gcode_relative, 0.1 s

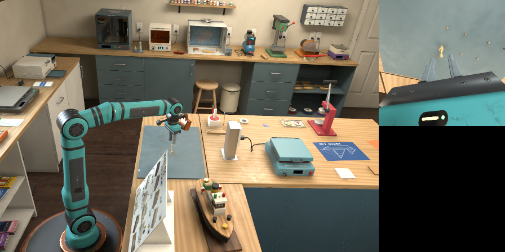R 552 309 112, 0 0 -100, -52 86 0, 29. Base. Camera 536 -1240 1127, 6 86 -51, 100 -4 6

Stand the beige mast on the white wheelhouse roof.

G91 G1 X0.1 Y0.1 Z-11.6
